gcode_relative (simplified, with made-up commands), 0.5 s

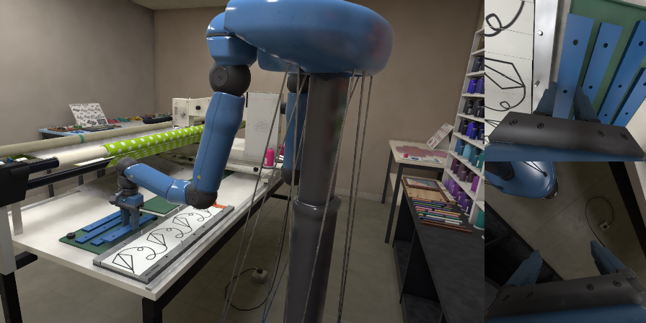R 185 -501 930, 0 0 -100, 98 -18 0, 94. L 477 293 895, 0 0 -100, 97 25 0, 35. Base. Camera -459 856 1422, 58 -77 -25, -79 -61 5

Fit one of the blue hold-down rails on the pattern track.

T2 G91 G1 X-112.2 Y-28.7 Z21.9 A0.0 B0.0 C0.0 S27.1
